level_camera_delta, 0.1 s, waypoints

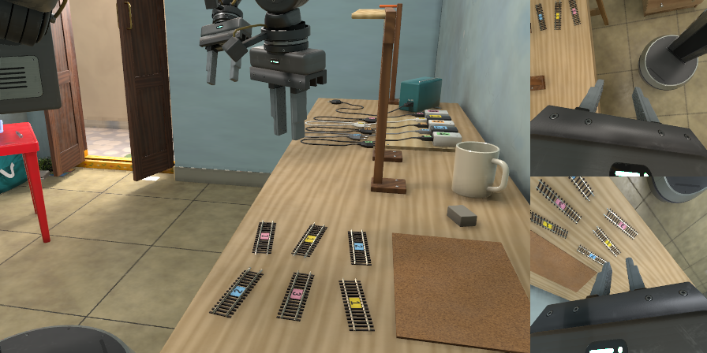R 36 192 757, 5 100 8, -71 -2 71, 26. L -94 168 1124, -7 88 -48, -85 20 49, 52. Camera 376, 0 33 94, 100 0 0

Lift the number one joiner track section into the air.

R504520493500499500500 L516514483487486504500
